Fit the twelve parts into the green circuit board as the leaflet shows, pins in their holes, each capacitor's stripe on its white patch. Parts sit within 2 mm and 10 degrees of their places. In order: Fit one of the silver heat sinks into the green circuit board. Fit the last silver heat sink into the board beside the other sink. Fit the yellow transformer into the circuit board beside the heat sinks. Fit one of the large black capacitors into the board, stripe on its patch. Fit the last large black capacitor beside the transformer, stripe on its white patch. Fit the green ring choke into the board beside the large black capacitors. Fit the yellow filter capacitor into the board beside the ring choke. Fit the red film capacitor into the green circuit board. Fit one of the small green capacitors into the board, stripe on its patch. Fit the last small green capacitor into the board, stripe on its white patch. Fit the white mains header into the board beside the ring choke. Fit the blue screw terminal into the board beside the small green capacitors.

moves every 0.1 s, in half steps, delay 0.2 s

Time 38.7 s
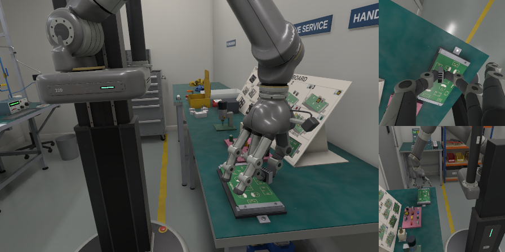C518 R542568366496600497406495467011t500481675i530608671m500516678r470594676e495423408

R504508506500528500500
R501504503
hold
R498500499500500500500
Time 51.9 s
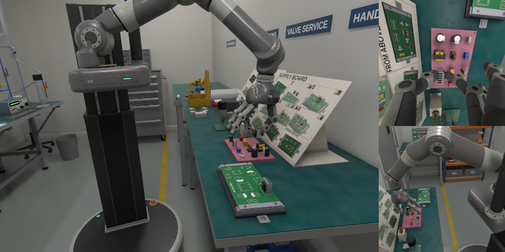C518 R559565438490599499401490493011t500481675i530600674m500515678r470599674e497435475

R469474389
R471484390
R471494390
R469504389499500497500
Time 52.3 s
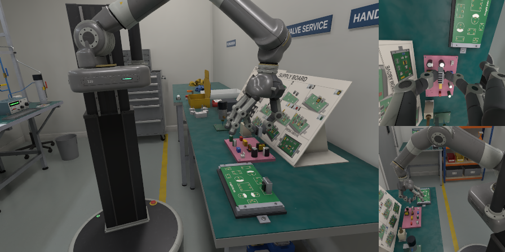C518 R552558414490599499401490493011t500481675i530595676m500515678r470595676e495432462

R469514393
R471526399
R477540416
R484548441
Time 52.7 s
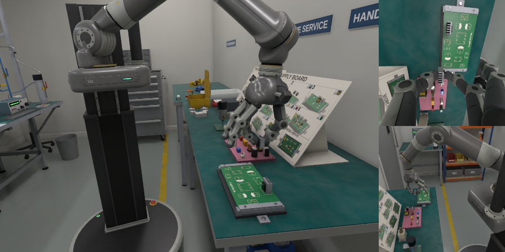C518 R547559393491600499401491493011t500481675i530595676m500515678r470595676e494435451

R490542467
R496524490
R500508500
R501502503
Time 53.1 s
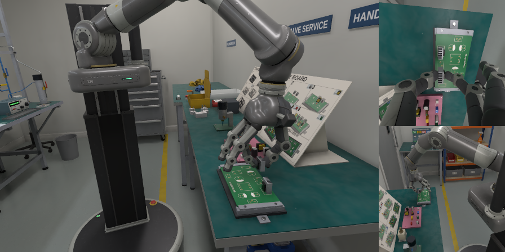C518 R543569378491600499401491493011t500481675i530595676m500515678r470595676e496444440

hold
hold
hold
R500510500
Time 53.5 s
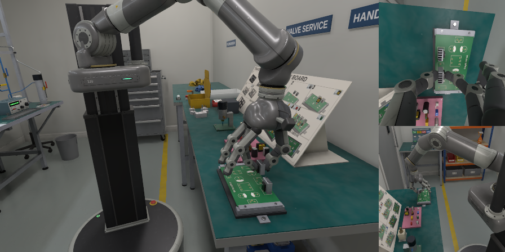C518 R543570379491600499401491493011t500481675i530595676m500515678r470595676e496444441

R501520498
R501520498501500498500
R500514500
R497510501
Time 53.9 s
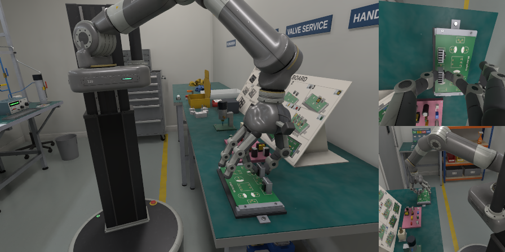C518 R543573378492600499401492493011t500481675i530595676m500515678r470595676e496446440

R498510499
R501510498
R500508500
R500504500
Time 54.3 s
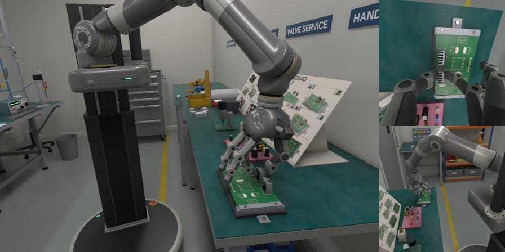C518 R543575378492600499401492493011t500481675i530595676m500515678r470595676e497447439

hold
hold
Rt500511496m500483493
Rt500504499m500494498
Rt500499500m500501500
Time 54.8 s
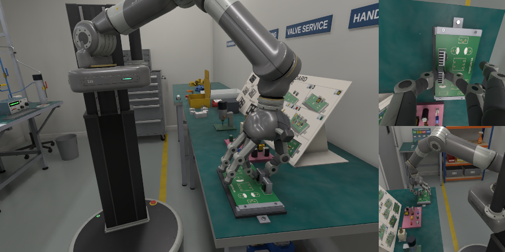C518 R543576378492600499401492493011t500481675i530595676m500516678r470595676e497448439

Rt500498500m500502500
Rt500497500m500503500
Rt500496500m500503500
Rt500490500i500514493m500510500r500514493
Rt500492500i500517491r500517491
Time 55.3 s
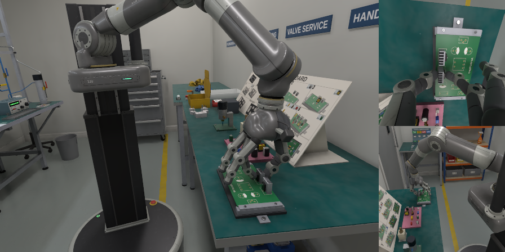C518 R543576378492600499401492493016t500479676i530595676m500518678r470595676e497448439

Rt500494500i500517490m500507500r500517490
Ri500516489r500516489
R498498499i500513490r500513490
R498488499t500499500i500509493r500509493
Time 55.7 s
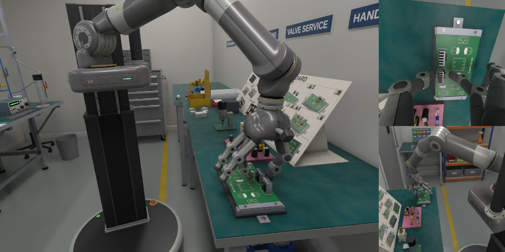C518 R543576378492600499401492493034t500470676i530613666m500528678r470612666e497448439

R500476500
R500468500i500502498r500502498
R500466504
R506472518502494501500r500501499
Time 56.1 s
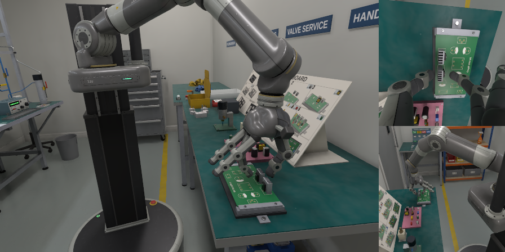C518 R543572378492600499401492493036t500469676i530624658m500528678r470624657e496445440

R511480535500488500500r500504496
R521486563500480500500
R530488587500470500500r500504497
R535494602500466500500
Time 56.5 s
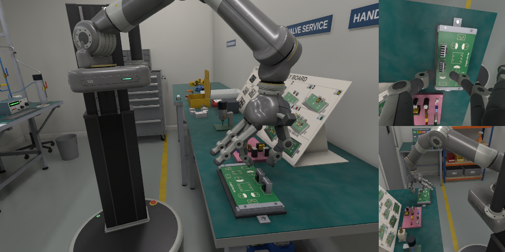C518 R545567384492600499401492487036t500469676i530624657m500529678r470622659e495440445

R537498607501464498500r500502498
R537502607501464498500
R537506607501464498500
R534512604501466498500
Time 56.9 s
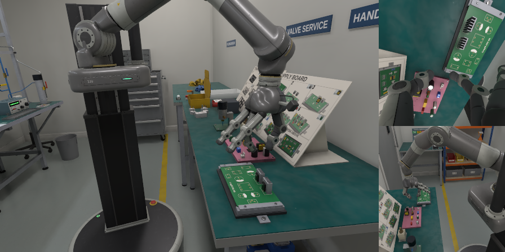C518 R553566406494600497408493461036t500469676i530624657m500529678r470625656e496435457

R532516594501468498500
R523518569501478498500
R516518544503486499500
R507514520502492501500
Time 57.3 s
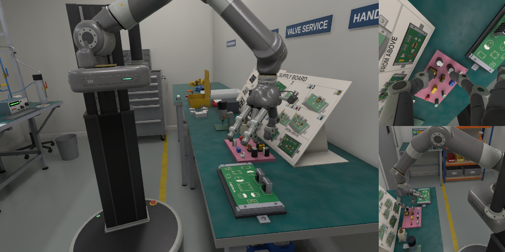C518 R560569428496600496421494439036t500469676i530624657m500528678r470625656e497435466

R502510505500498500500
hold
R498500499
hold
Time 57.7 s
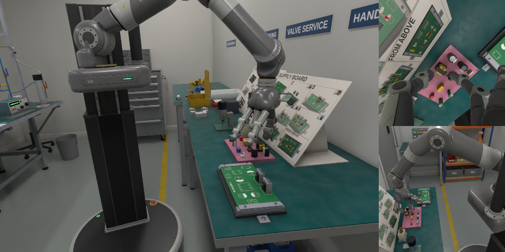C518 R562572432496600496424494435036t500469676i530624657m500528678r470625656e498437467

hold
R502510501
R501522503
R499528502
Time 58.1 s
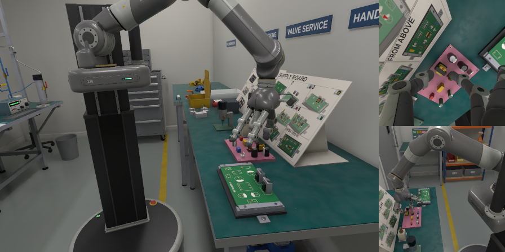C518 R561572432496600496424495435036t500469676i530624657m500529678r470625656e498437467

R500524500
R500516500
R500510500
hold
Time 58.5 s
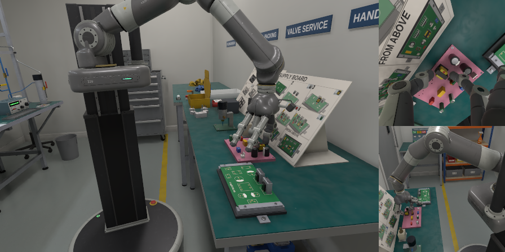C518 R562577433496600496424495435036t500469676i530624657m500528678r470625656e499440467

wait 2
Rt500504500m500496500
Rt500505500m500495500
Rt500505500m500495500
Rt500505500m500499500
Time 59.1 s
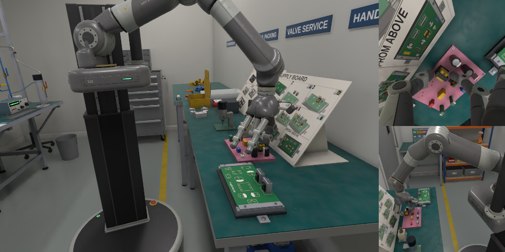C518 R562578433496600496424495435033t500471676i530624657m500527678r470625656e500441467

Rt500503499m500495498r500499501
Rt500507497i500494505m500486495r500494505
Rt500512495i500493506m500479492r500493506
Ri500492506m500479492r500493506
Rt500513496i500492506r500492506
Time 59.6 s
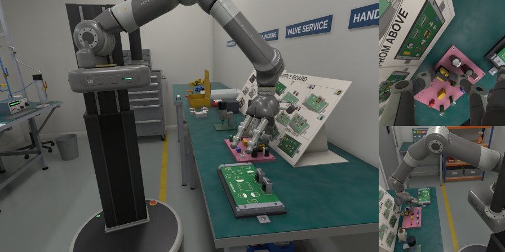C518 R562578433496600496424495435027t500473676i530622660m500524678r470622659e500441467

R500492500i500492506m500480493r500492506
R500482500i500492505r500492506
R498474499i500492505r500492505
R496470498500502500500i500492505r500492505
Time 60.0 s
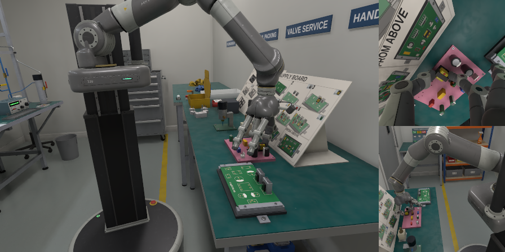C518 R562577433496600496424495435026t500474675i530612667m500524677r470613667e499440467

R493458486500512500500i500492505r500493504
R484446467500524500500i500492504r500493504
R471442440502542501500i500493503
R460448420502558501500
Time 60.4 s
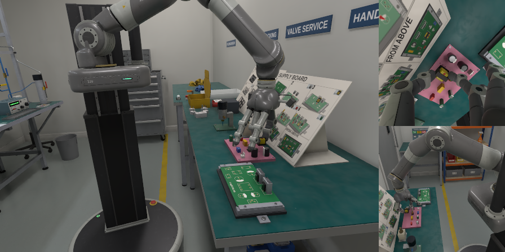C518 R561569430496600496420495440026t500474675i530602673m500524677r470604672e496434467

R455458407500568500500i500496502r500497501
R452468403500572500500
R448482402501574503500r500497501
R449492400501574503500r500497501
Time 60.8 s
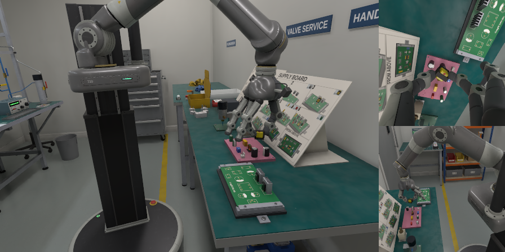C518 R552558412496600499402495483026t500474675i530595676m500524677r470598675e493429461

R452502399500574500500
R451510401498572499500
R451524405500568500500
R456536414500562500500
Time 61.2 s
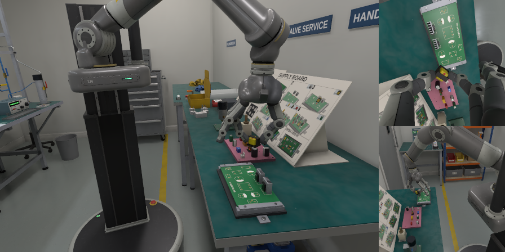C518 R542557393495600502406495533026t500474675i530594676m500524677r470595676e493432454

R467546436499546502500
R480548459498530499500
R491534481498516499500
R496514494
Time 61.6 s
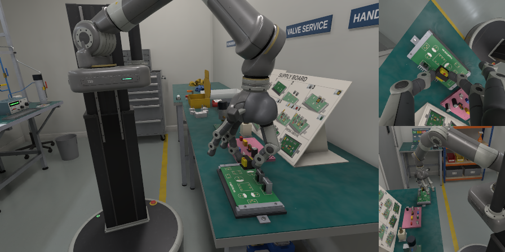C518 R532566374496600505432494573026t500474675i530594677m500524677r470595676e496443442

R499502502
hold
hold
hold
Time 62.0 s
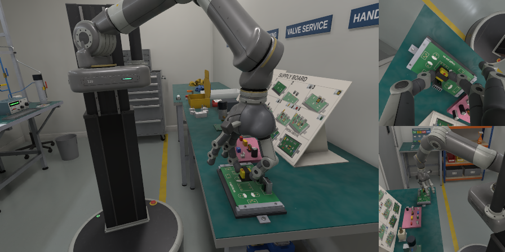C518 R532569372496600504436494577026t500474675i530594677m500524677r470595676e496444441

R500510500
R500520500
R498520499
R498514499
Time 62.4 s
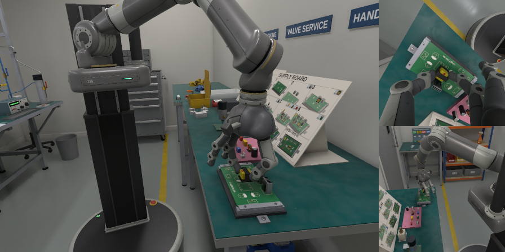C518 R532571372496600504436495576026t500474675i530594677m500524677r470595676e496445441

R500510500
R500510500
R500510500
R500508500
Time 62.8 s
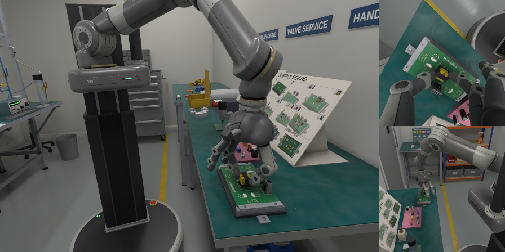C518 R532575372496600504436495576026t500474675i530594677m500524677r470595676e497448440

hold
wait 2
R498500499t500506498m500490497
Rt500499500m500499500
Rt500498500m500501500
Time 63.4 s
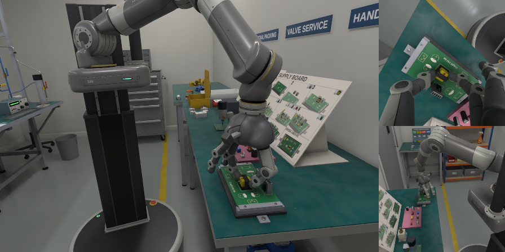C518 R532576372496600504436495576026t500474675i530594677m500524677r470595676e497448440

Rt500497500m500502500
Rt500497500m500503500
hold
Ri500507497m500502500r500507497
Rt500499500i500517491m500502500r500518490
R500494500t500499500i500517491r500520488
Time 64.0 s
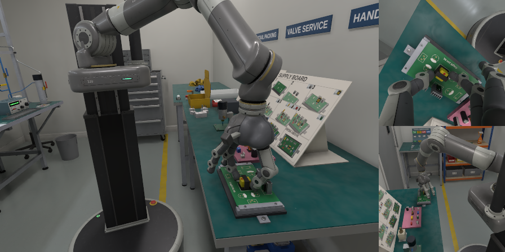C518 R532576372496600504436495576034t500470676i530594676m500528678r470595676e497448440

R500484500i500516490r500517488
R500474500i500513490r500513490
R500468500i500509492r500509493
R502468505500494500500i500508493
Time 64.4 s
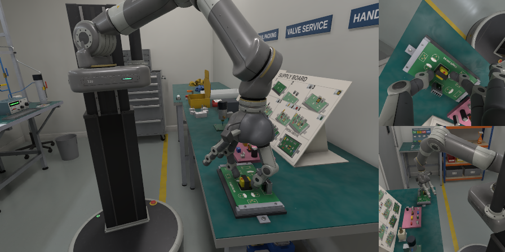C518 R532574372496600504436495576037t500469676i530615666m500529678r470617663e497447440

R506474516500482500500r500503498
R513476530500464500500
R520478545500446500500
R523482558500432500500
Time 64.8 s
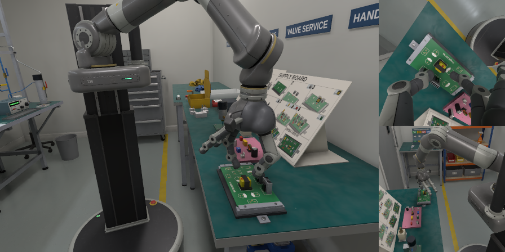C518 R533567375496600503425495566037t500469676i530624657m500529678r470625657e495441443

R527486564500424500500
R528490566500422500500
R528494566500422500500
R527500568500422500500
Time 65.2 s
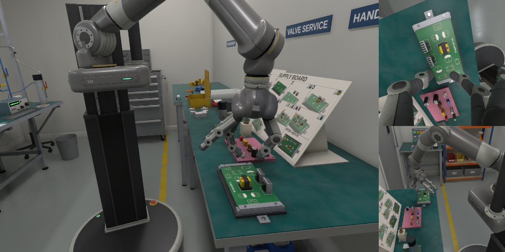C518 R539563389496600500401495515037t500469676i530624657m500529678r470625657e493433449

R528502566500422500500
R528504566499422502500
R529508565500422500500
R527512564502424501500
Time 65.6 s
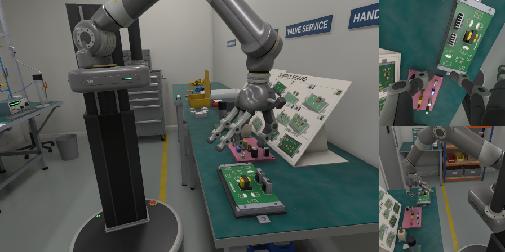C518 R545564404496600497411495455037t500469676i530624657m500529678r470625657e492429454

R524516560500428500500
R520520550500440500500
R513522536500458500500
R509520519500478500500
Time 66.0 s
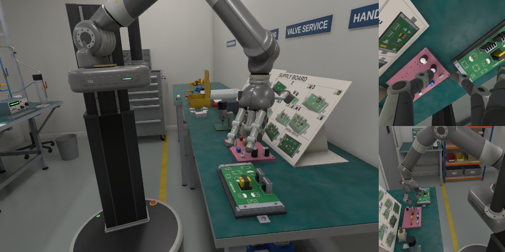C518 R551567417497600495447494415037t500469676i530624657m500529678r470625657e492429456

R503516508501492498500
hold
R498502499
hold
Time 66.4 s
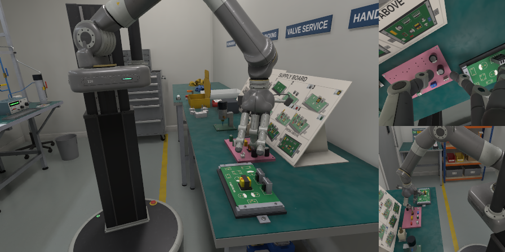C518 R552571420498600495457495410037t500469676i530624657m500529678r470625657e493430456

hold
R499512502t500501500m500498500
R498522504t500505499i500498502m500492498r500498501
R501524503t500501500i500501500m500498500r500500499
R502520501t500506499i500497503m500492498r500498501
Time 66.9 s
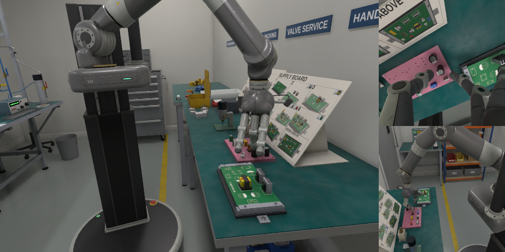C518 R552573420498600495457495410036t500469676i530624657m500528678r470624657e494432456

R497516501t500501501i500501499m500501501r500502498
R498510499t500503499i500499500m500495499r500500501
R500504500500500500500t500499500i500502498m500503501r500502499
Ri500504496
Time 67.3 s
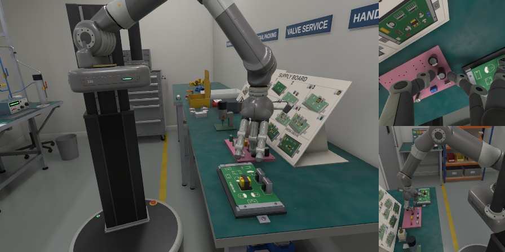C518 R552577420498600495456495410027t500473675i530623659m500523677r470624657e495434456

Rt500498501i500505496
Rt500499501i500505496
Rt500503501i500502498m500497501
Rt500504500m500496500
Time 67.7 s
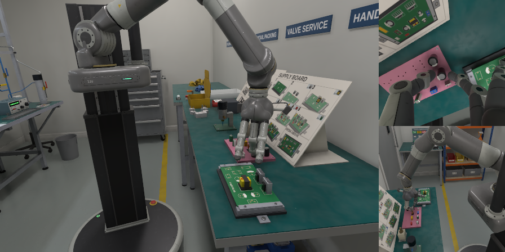C518 R552577420498600495457495410030t500472675i530623658m500525678r470625657e495435456

Rt500505500m500495500
Rt500505500i500502498m500495500
Rt500505500m500495500
Rt500505500m500495500
